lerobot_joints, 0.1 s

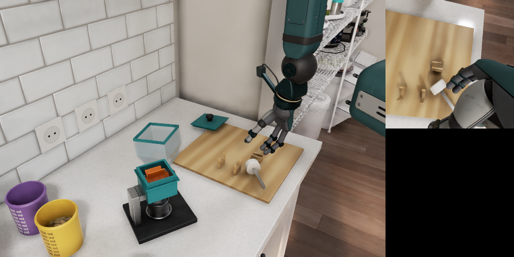R joints -18 56 127 -13 107, 414 145 127, 11 64 -76, 12 -77 -63, 65, tips 15 7 125, 21 86 125, 4 88 125. Torso joints 980. Base. Camera -183 580 613, 79 -33 -52, -38 -92 0
{"j1.pos": -18.1, "j2.pos": 56.3, "j3.pos": 127.2, "j4.pos": -13.3, "j5.pos": 106.9, "grip.pos": 67, "thumb_x.pos": 15.1, "thumb_y.pos": 7.1, "thumb_z.pos": 124.8, "index_x.pos": 20.7, "index_y.pos": 85.7, "index_z.pos": 125.4, "middle_x.pos": 4.3, "middle_y.pos": 87.8, "middle_z.pos": 125.5, "t1.pos": 980.3, "forward.pos": 0.0, "left.pos": 0.0, "turn_left.pos": 0.0}

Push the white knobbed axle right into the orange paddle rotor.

{"j1.pos": -12.4, "j2.pos": 60.2, "j3.pos": 123.6, "j4.pos": -9.5, "j5.pos": 112.2, "grip.pos": 62, "thumb_x.pos": 15.1, "thumb_y.pos": 9.1, "thumb_z.pos": 124.8, "index_x.pos": 20.7, "index_y.pos": 81.7, "index_z.pos": 125.4, "middle_x.pos": 4.3, "middle_y.pos": 82.8, "middle_z.pos": 125.5, "t1.pos": 980.3, "forward.pos": 0.0, "left.pos": 0.0, "turn_left.pos": 0.0}
